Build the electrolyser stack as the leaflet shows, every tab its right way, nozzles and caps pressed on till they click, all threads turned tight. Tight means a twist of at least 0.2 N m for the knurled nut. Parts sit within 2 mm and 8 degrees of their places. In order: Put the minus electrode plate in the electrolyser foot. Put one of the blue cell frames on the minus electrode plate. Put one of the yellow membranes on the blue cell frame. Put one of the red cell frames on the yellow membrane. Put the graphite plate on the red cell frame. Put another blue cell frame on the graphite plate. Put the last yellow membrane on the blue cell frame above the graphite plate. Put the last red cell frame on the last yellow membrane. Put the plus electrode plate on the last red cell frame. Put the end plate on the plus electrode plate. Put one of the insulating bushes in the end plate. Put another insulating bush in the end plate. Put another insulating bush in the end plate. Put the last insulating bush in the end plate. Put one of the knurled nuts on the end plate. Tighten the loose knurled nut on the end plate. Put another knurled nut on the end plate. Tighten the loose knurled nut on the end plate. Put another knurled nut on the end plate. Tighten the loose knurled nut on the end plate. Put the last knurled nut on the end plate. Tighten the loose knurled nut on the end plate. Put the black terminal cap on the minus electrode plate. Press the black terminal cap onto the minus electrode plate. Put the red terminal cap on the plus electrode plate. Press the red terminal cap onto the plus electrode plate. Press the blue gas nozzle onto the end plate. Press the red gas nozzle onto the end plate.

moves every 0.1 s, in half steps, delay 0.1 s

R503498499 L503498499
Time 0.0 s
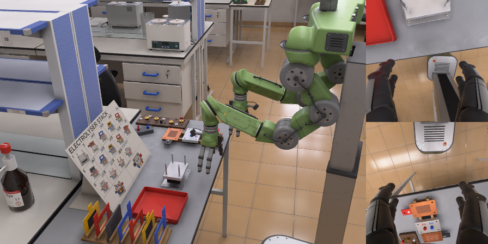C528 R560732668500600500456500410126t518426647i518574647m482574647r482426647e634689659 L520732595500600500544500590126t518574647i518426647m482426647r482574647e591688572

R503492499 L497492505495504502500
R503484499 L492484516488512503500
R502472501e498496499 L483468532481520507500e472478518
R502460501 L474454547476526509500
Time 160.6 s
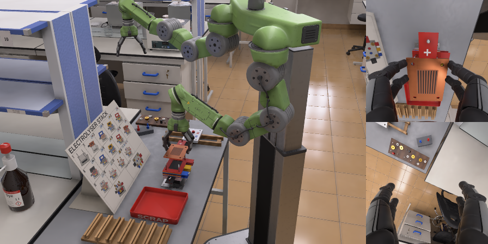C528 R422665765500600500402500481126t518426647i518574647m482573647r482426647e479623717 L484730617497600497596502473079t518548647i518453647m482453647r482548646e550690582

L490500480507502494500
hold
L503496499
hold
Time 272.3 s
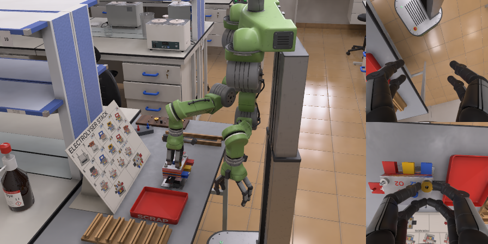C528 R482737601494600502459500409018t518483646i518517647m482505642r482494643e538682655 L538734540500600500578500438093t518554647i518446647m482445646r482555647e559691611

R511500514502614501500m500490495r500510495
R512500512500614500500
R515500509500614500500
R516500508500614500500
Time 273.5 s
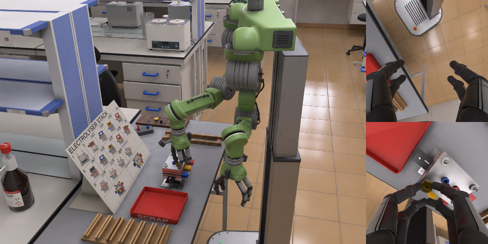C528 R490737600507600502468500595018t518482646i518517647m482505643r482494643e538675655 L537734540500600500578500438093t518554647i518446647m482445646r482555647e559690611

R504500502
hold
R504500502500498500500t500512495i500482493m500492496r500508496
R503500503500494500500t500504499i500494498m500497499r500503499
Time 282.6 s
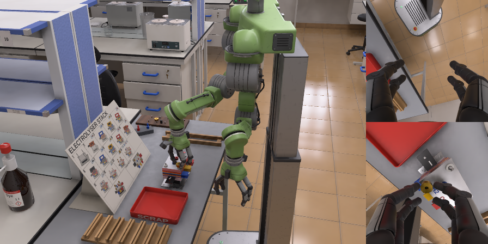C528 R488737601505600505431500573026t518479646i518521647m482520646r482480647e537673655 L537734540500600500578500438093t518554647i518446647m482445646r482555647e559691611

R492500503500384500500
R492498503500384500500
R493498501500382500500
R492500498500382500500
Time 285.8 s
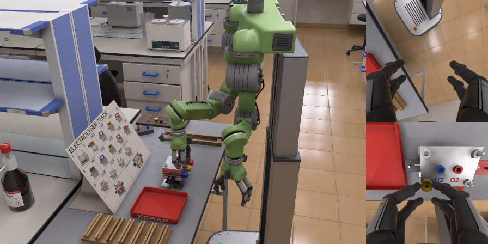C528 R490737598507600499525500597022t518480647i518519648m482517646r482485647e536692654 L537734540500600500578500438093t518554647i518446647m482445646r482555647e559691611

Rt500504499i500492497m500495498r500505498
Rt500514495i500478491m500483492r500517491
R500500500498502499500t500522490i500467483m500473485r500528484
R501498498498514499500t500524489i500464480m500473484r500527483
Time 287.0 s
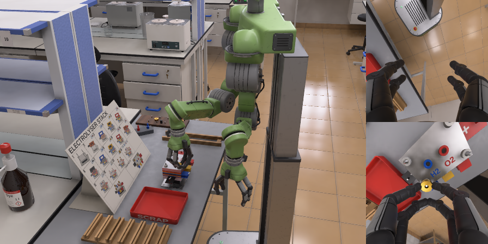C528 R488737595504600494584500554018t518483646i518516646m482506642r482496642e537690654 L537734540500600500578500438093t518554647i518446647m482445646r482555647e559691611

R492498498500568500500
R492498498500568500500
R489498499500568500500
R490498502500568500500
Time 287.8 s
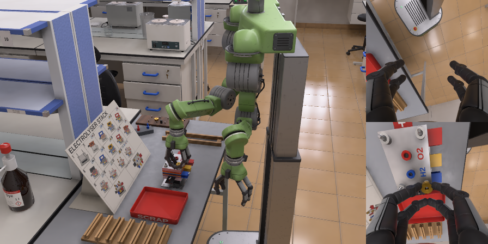C528 R485737596498600494593500463017t518483645i518516646m482506642r482496642e537687655 L538734540500600500578500438093t518554647i518446647m482445646r482555647e559691611

hold
hold
hold
hold
R500500500500500500500
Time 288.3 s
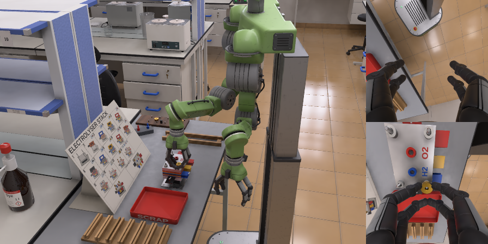C528 R485737595499600494598500478016t519484645i518516646m482506642r482496642e537687655 L538734540500600500578500438093t518554647i518446647m482445646r482555647e559691611

hold
hold
hold
Rt499521490i500466481m500478487r500522487
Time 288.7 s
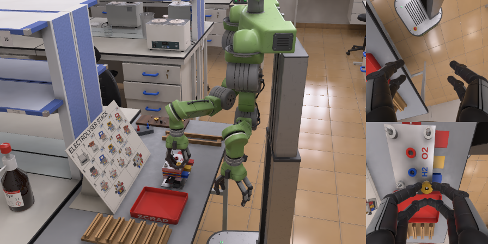C528 R485737596499600494597500477016t519484645i518516646m482506642r482496642e537687655 L538734540500600500578500438093t518554647i518446647m482445646r482555647e559691611

Rt500510496i500482493m500489495r500511495
Rt501500500i500500501m500501500r500499500
Rt500499500i500501500m500502500r500498500
Rt500498500i500501500m500503500r500497500
Rt500498500i500501499
Rt500498500i500501499m500502500r500498500
hold
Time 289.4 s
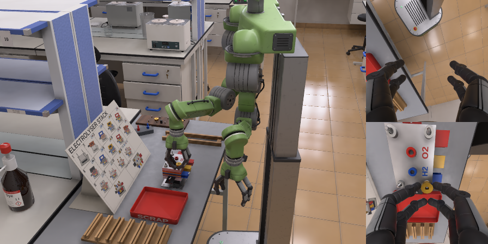C528 R485737595499600494597500478023t519481646i518519647m482509643r482492643e537687655 L537734540500600500578500438093t518554647i518446647m482445646r482555647e559691611

Rt500501500
R499498497497508501500t500502500
R496496494497522501500m500499500r500501500
R496496494497522501500
R499498497500512500500t500502499
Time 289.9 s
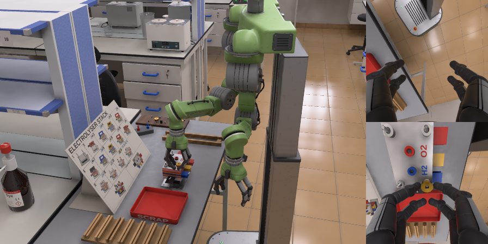C528 R484737595498600493596500471023t519481646i518520646m482510643r482491643e537687655 L537734540500600500578500438093t518554647i518446647m482445646r482555647e559691611

hold
hold
Rt499498501i500498501m500504504r500495504
R503500503500506500500i500496501m500503504r500496504
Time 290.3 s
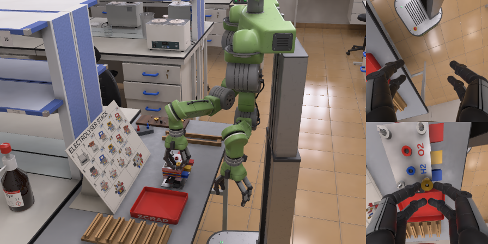C528 R484737594498600493594500466023t519481645i518520646m482509643r482492643e537686654 L537734540500600500578500438093t518554647i518446647m482445646r482555647e559691611

R503500503500512500500
R503500503i500498499m500501500
Rt500510497i500485494m500487494r500513494
Rt500519492i500473487m500475486r500526486
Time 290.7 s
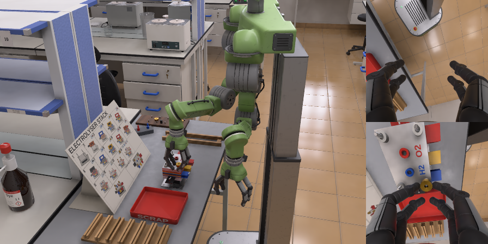C528 R484737595498600493592500461022t518479647i518518647m482512646r482488647e537686655 L538734540500600500578500438093t518554647i518446647m482445646r482555647e559691611

Rt500525488i500466481m500469481r500531480
Rt500523489m500474484r500525484
R499498502499504502500t500524489m500474484r500526484
R498498504500516500500
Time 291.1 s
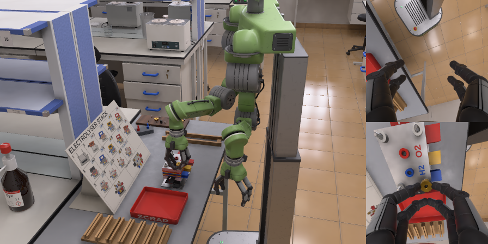C528 R484737595497600493592500460018t518482646i518516646m482505643r482495643e537686655 L537734540500600500578500438093t518554647i518446647m482445646r482555647e559691611

R498498504500530500500i500466482
R496498505500546500500
R495498506500558500500
R494498508500562500500
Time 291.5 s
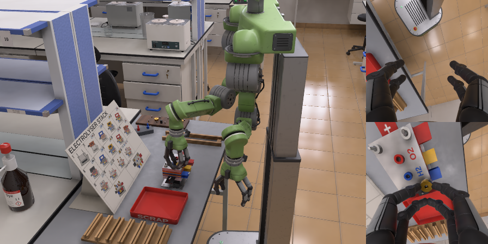C528 R483737595496600494579500438018t517482646i518516646m482505643r482495643e537686655 L537734540500600500578500438093t518554647i518446647m482445646r482555647e559691611

R494498508500564500500
R504500502500490500500
hold
hold
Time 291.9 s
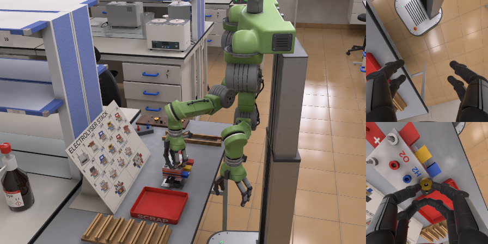C528 R482737595495600494570499428016t517483646i518515646m482505643r482495643e537685655 L537734540500600500578500438093t518554647i518446647m482445646r482555647e559691611

hold
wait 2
R504498502500500500500
Ri499467482
hold
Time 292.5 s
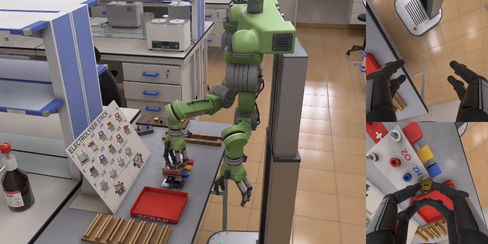C528 R482737595495600494569499428016t518483646i518515646m482505643r482495643e537685655 L537734540500600500578500438093t518554647i518446647m482445646r482555647e559691611

Ri499468482
R502498501500500500500
Ri499468483
R504498502m500475485r500525484
Rm500476485r500524484
R502498501
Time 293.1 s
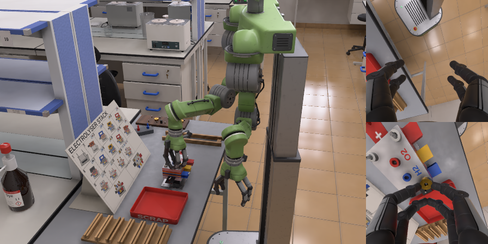C528 R482737595495600493569499428016t518483646i518515646m482505643r482495643e537685655 L537734540500600500578500438093t518554647i518446647m482445646r482555647e559691611

Rm500477485r500523484
Rr500522484
Rm500478484
Rm500479485r500521485
Rt501513495i500481492m500491493r500510493
Rt500501499i500498499m500504500r500496500
Rt500499500i500501500m500507501r500493501
Rt500499500i500501500m500507502r500493502
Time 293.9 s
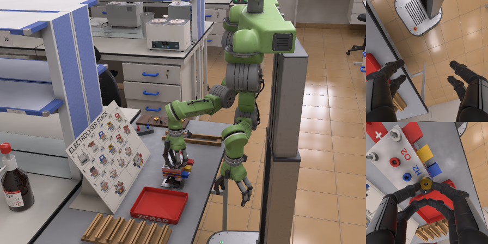C528 R482737595495600493569499428020t518481646i518517646m482508642r482492642e537685655 L537734540500600500578500438093t518554647i518446647m482445646r482555647e559691611

Rt500499500i500501500r500495501
Rt500498500i500502500
Rt500494500i500506500m500509502r500491502
Rm500511503r500489503
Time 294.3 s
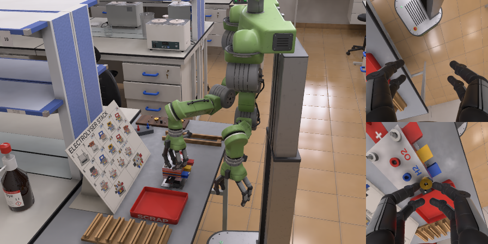C528 R482737595495600493569499428023t518479646i518518646m482513643r482487643e537685655 L537734540500600500578500438093t518554647i518446647m482445646r482555647e559691611

Rt500497500i500504500r500490503
Rt500501500m500506502r500494502
R505500504
R507500508503498499500
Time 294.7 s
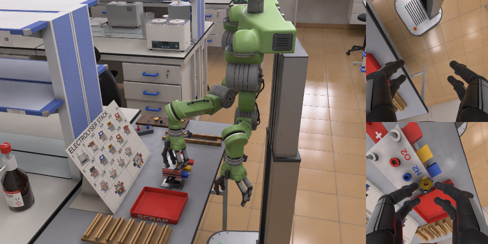C528 R482737595495600494569499428032t518476646i518523646m482523646r482477646e537685655 L537734540500600500578500438093t518554647i518446647m482445646r482555647e559691611

R511496510
R509488509503498499500
R506478516503506503500
R500470529503518508500m500499500
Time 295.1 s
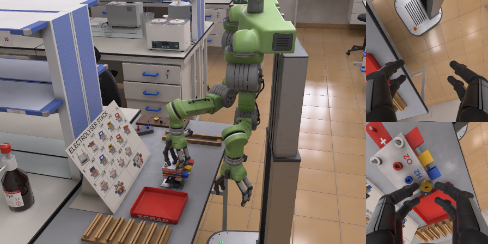C528 R483735597495600495570500428031t518476646i518523646m482524646r482476646e538684656 L537734540500600500578500438093t518554647i518446647m482445646r482555647e559691611

R495468548502532514500
R491472571503548521500
R490478584507558523500
R490484588507562523500
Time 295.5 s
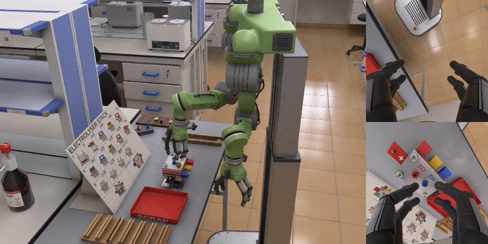C528 R482729608482598500547509412031t518476646i518523646m482523646r482476646e543684662 L537734540500600500578500438093t518554647i518446647m482445646r482555647e559691611

R489492590507564523500
R491500591506564520500
R492504589506564520500
R495506588506566520500
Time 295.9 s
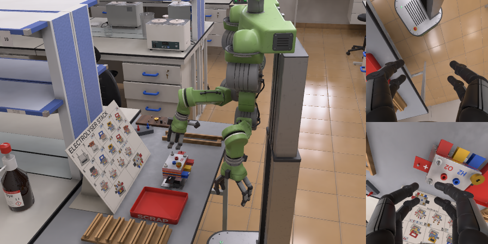C528 R479728628471594515501516401031t518476646i518523646m482523646r482476646e551684670 L538734540500600500578500438093t518554647i518446647m482445646r482555647e559691611

R495506586506566520500
R496508584503564521500
R499512583503564521500
R499512583504564520500
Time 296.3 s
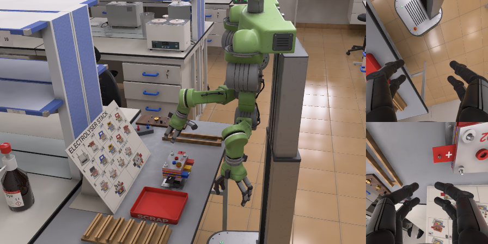C528 R478729646468589532453515413031t518476646i518523646m482523646r482476646e556684675 L538734540500600500578500438093t518554647i518446647m482445646r482555647e559691611

R501512580502564519500
R500512577502564519500
R500514575502566519500
R502514572502566519500
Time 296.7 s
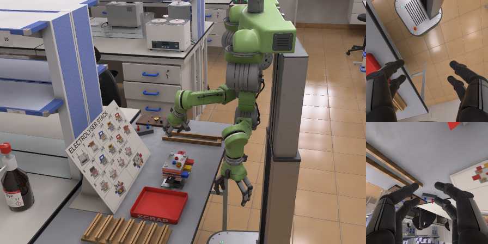C528 R478732666477584549413505450031t518476646i518523646m482523646r482476646e558683676 L538734540500600500578500438093t518554647i518446647m482445646r482555647e559691611

R503514570502564519500
R501512569502564519500e489506495
R500512566502564521500e484506492
R501514564501564518500e481502493
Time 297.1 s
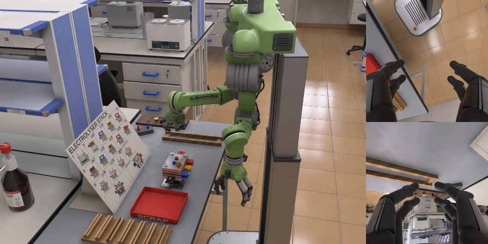C528 R479735679490582556401494490031t518476646i518523646m482523646r482476646e556684675 L538734540500600500578500438093t518554647i518446647m482445646r482555647e559691611

R502514563501564518500e475498493
R499512559501564518500e471498496
R499512559501564518500e469498496
R500512557499564517500e465498499
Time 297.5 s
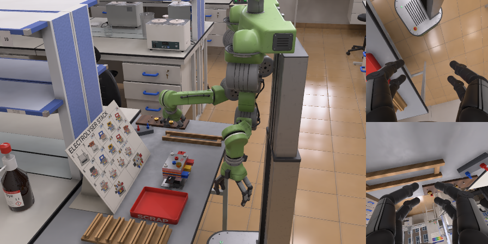C528 R479738693507582557409482537031t518476646i518523646m482523646r482476646e551684674 L537734540500600500578500438093t518554647i518446647m482445646r482555647e559691611

R499510555499564517500
R498510552499564517500
R498510552498564519500
R498510552496564518500
